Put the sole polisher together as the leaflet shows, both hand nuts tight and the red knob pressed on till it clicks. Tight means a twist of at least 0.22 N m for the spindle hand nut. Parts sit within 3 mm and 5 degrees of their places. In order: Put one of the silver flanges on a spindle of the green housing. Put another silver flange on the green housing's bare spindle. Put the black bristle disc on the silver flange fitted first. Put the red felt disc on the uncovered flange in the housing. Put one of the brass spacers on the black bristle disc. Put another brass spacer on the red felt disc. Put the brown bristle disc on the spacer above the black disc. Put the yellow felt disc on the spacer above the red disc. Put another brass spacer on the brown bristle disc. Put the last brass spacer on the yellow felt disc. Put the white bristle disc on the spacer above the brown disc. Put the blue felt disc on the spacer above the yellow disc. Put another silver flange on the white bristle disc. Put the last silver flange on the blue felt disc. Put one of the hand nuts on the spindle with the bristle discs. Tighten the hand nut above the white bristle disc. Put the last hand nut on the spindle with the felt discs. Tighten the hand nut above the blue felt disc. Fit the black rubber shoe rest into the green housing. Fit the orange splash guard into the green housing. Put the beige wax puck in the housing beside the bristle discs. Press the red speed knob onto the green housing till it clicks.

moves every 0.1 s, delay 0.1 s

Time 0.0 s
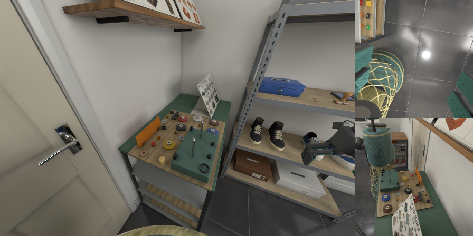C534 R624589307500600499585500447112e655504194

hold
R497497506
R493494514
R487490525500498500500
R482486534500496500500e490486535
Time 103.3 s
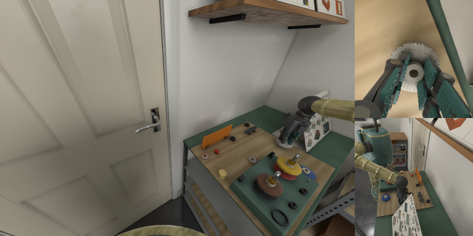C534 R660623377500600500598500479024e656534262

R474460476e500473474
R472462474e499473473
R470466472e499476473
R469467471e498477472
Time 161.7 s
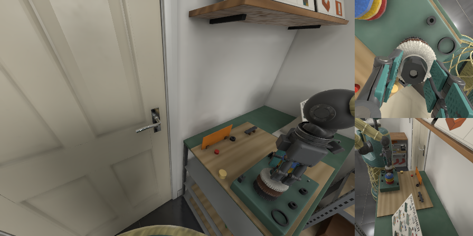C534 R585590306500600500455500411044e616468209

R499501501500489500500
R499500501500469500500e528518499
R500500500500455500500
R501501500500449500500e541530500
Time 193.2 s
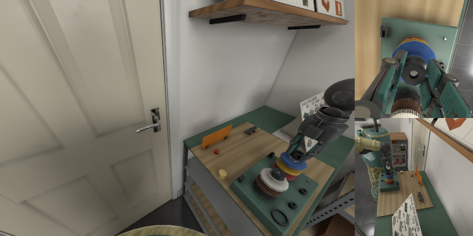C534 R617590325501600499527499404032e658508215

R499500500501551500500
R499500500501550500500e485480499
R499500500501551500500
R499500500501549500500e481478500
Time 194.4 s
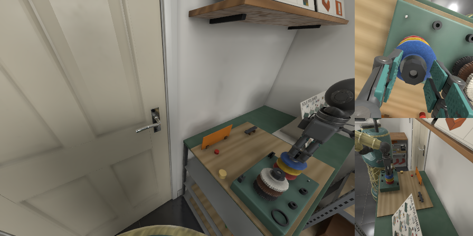C534 R617590325500600500416500445044e646493215

R500500501500490500500
R500500501500470499500e514516499
R500500500500455499500
R501501500500449500500e520524499
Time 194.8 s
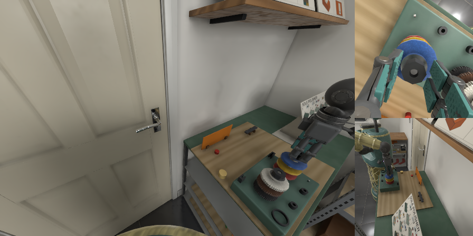C534 R617590325501600500437501422044e648496215

R500500500500449500500e519524500
R499500500500448500500e517523500
R499500500499449499500e514520501
R500500501499449499500
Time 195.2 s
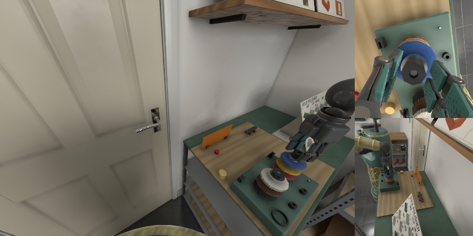C534 R617590325500600500511500401044e656506214

R499500501500449500500e512519502
R499500500500449500500
R500501500500449500500e511519502
R499500500500449500500
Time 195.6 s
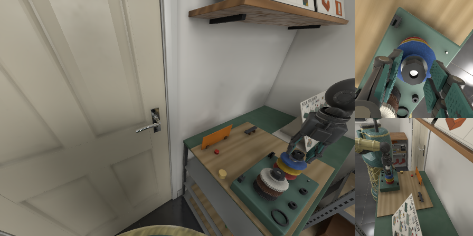C534 R617590325500600500578500437044e661514215

R499500500500449499500e509517502
R499500500500449499500
R499501500499450500500e507515503
R500500500499450499500
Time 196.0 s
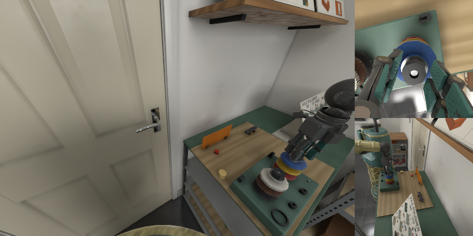C534 R617590325500600500599500511044e665521216

R500500500500449499500e507515502
R499499500500448500500
R499500500500449500500e506514502
R499500500500450500500
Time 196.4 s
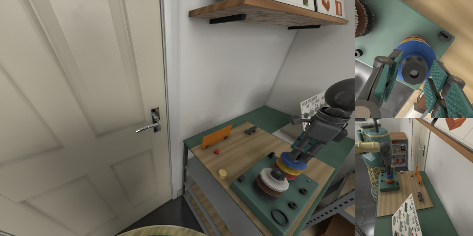C534 R617590325500600500563500578044e668527217

R500500500500449500500e505513502
R500500500500448499500
R500500500500449499500e505513503
R499500500500449500500
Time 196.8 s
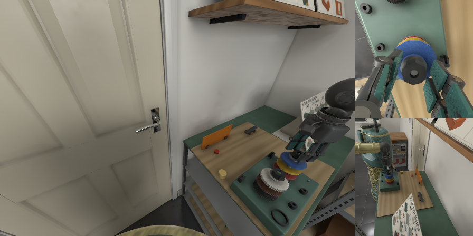C534 R617590325501600500489500599044e670532217

R500500500499449500500e504511502
R500500500500449499500
R499500500500449499500e504512502
R499500500500449500500
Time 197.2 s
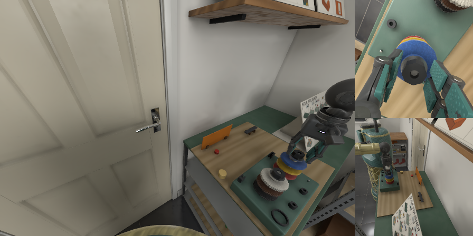C534 R617590325500600500422500563044e672538218

R500500500499459500500
R500500500500480500500
R499499500500495500500
hold
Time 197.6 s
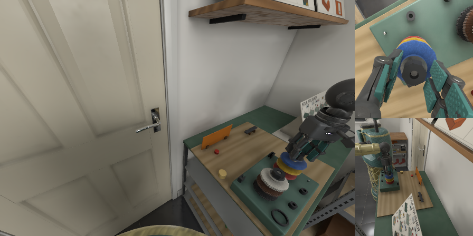C534 R617590325500600500402500520044e673541219

hold
R500500500500500500460
R500500500500500500460
R499500500500500500460
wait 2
